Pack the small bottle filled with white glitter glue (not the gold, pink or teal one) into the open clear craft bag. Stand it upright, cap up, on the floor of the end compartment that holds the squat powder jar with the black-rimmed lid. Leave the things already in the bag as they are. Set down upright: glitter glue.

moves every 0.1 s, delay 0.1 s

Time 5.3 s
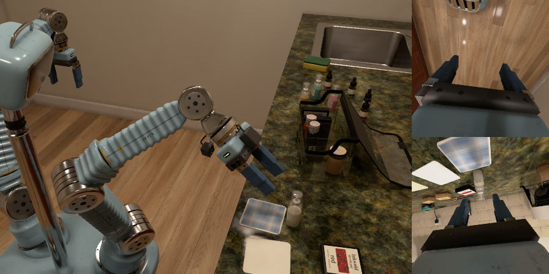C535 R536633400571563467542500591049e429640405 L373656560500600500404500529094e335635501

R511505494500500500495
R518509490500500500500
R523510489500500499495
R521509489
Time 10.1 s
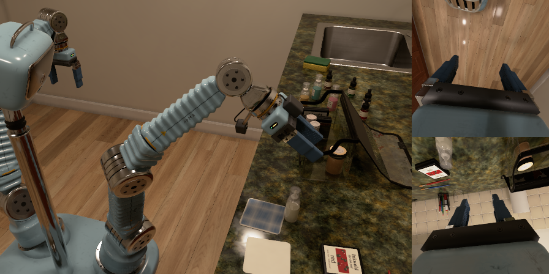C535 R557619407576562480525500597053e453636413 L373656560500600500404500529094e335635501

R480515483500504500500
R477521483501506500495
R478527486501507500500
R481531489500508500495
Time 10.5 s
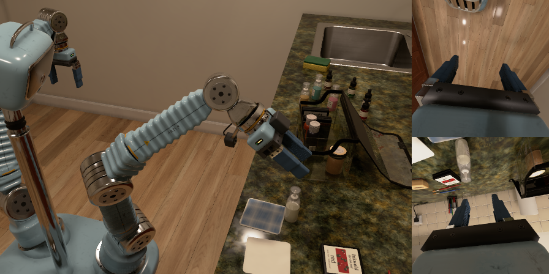C535 R549627401575561475532500595048e441638407 L373656560500600500404500529094e335636501

R489530490500507500495
R497526491500505500495
R504518492501503501495
R508511493500502501495
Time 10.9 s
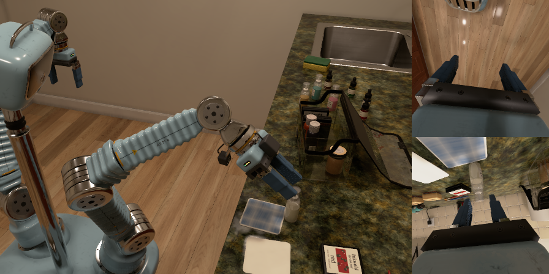C535 R547638398573561469539500592038e434639406 L373656560500600500404500529094e335636501

R507504495
R504501498500500500500
hold
R499498500500500500495
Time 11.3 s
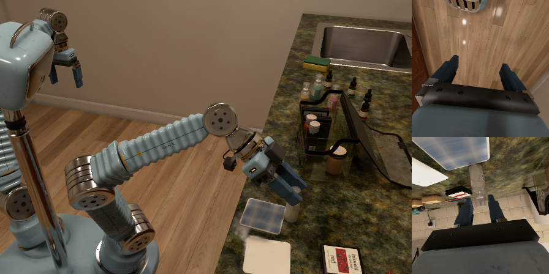C535 R549640397572562468540500592031e436639406 L373656560500600500404500529094e335635501

hold
R499498499500500500495
hold
R500499499500500500495
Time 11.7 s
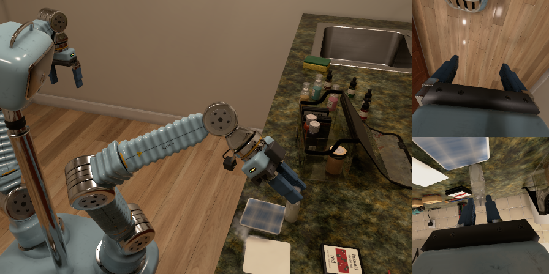C535 R549640397572562468540500592026e436639406 L373656560500600500404500529094e335635501

hold
R499499500500500500495
hold
R499499499500500500495
R500499499
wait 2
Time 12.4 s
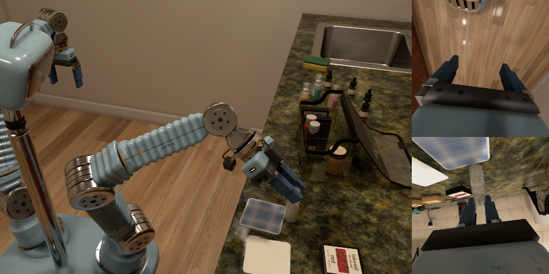C535 R549640397572562468540500592023e436639406 L373656560500600500404500529094e335635501

R500489501500499499500
R502478503501498499500
R507465510501496500500
R512459518500493500500
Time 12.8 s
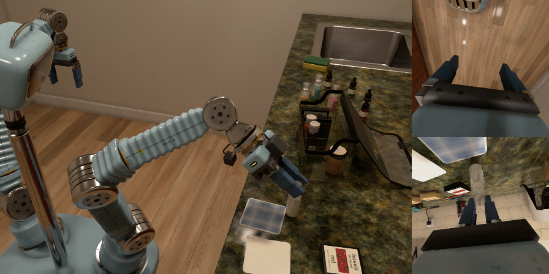C535 R550632398573562471538499593023e440638407 L373656560500600500404500529094e335636501

R519459528499491500500
R524463535500489499500
R527470538500488499500
R526476536500488499500
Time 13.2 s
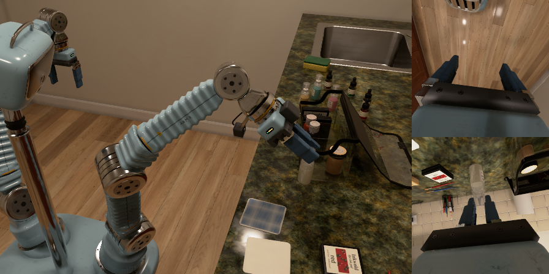C535 R559618411576562481524500597023e456636416 L373656560500600500404500529094e335635501

R521483529500490499500
R514489521500493499500
R507493510
hold
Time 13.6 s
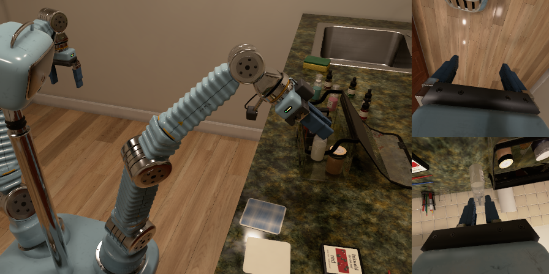C535 R565614420578562489514500599023e465636422 L373656560500600500404500529094e335635501

hold
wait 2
R499499500
R500498505
R502496514
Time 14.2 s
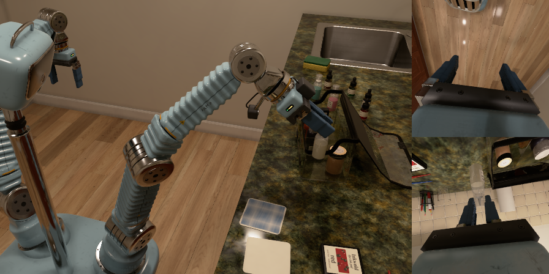C535 R566614421578561489514500599023e466636423 L373656560500600500404500529094e335636501

R505495525
R508496534
R510500537
R511508535
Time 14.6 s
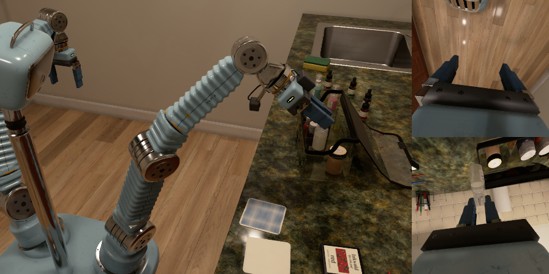C535 R568613432578562489514500599023e470636430 L373656560500600500404500529094e335635501

R509518527
R505529515
R502536505
R501540500
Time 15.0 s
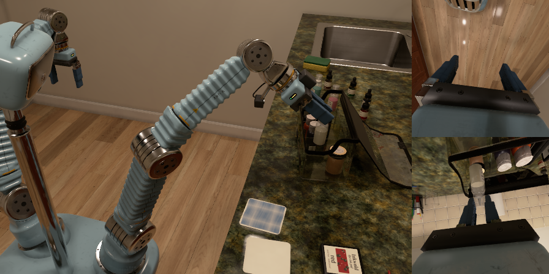C535 R572622441578561489514500599023e466635425 L373656560500600500404500529094e335635501

R500536500
R500528500e491502485
R500520499
R500514499
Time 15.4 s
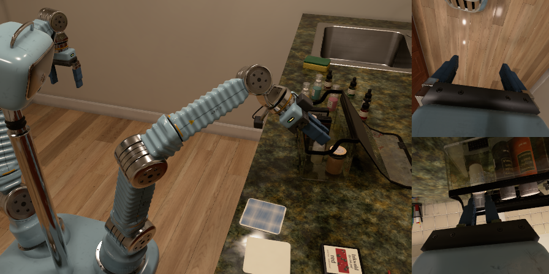C535 R573636441578561489514500599023e461636419 L373656560500600500404500529094e335636501

R499508499
R499502499
hold
hold
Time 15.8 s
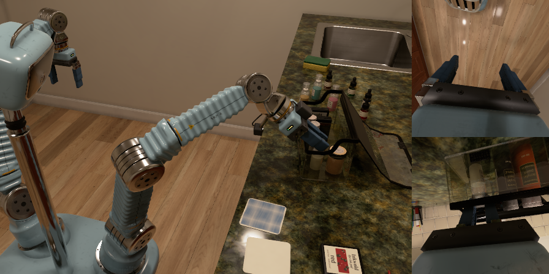C535 R573639441579561489514500599023e460636418 L373656560500600500404500529094e335636501

R499498499500500500500
hold
hold
hold
R499499499500500500512
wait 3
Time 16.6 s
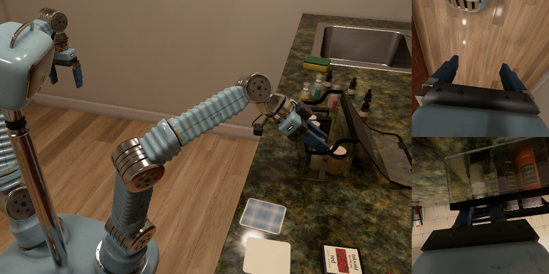C535 R573639441579561489514500599035e460636418 L373656560500600500404500529094e335636501

R497495500
R490489500500500501500
R481483501500500501506
R471478503
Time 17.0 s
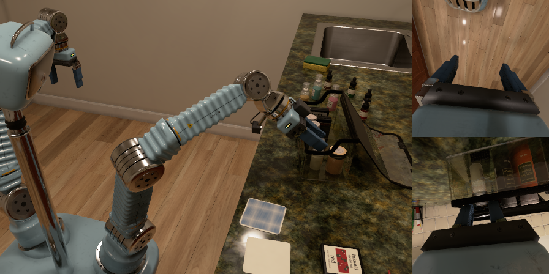C535 R569636442578562489514500599041e459636418 L373656560500600500404500529094e335636501

R464476504500500500513
R460477504
R462481504500500500509
R468486504
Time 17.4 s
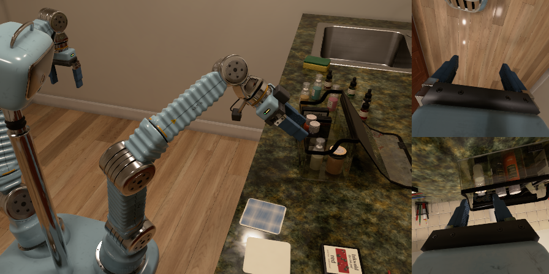C535 R555627444578561489514500599063e453636414 L373656560500600500404500529094e335636501

R478491502
R489495501
hold
R499499499
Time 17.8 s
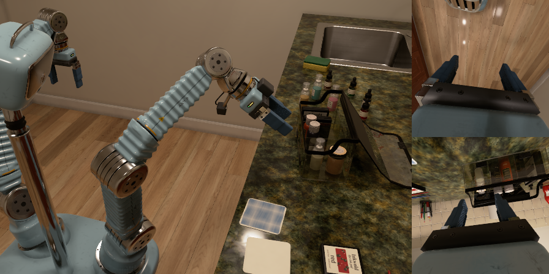C535 R549625445578562489514500599063e451636413 L373656560500600500404500529094e335636501

hold
hold
hold
hold
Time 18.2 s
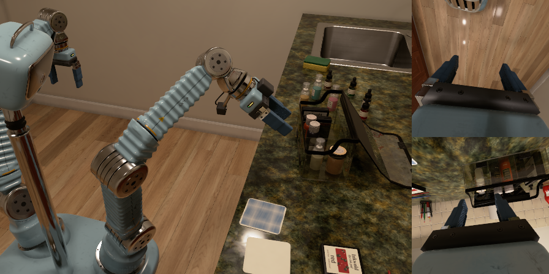C535 R549625445578562489514500599063e451636413 L373656560500600500404500529094e335636501

hold
hold
hold
hold
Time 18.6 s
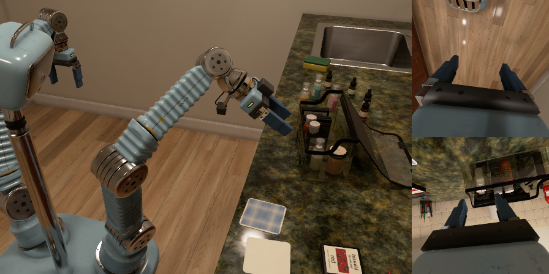C535 R549625445578562489514500599063e451636413 L373656560500600500404500529094e335636501

done
